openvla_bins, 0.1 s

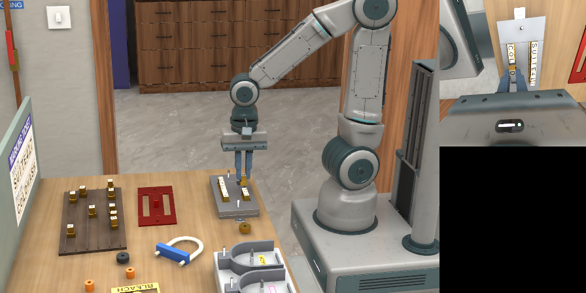R 60 69 1554, 0 92 39, -99 5 -12, 12. Base. Camera 737, 0 -92 -39

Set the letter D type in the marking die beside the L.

128 134 131 128 128 128 0 128 128 128
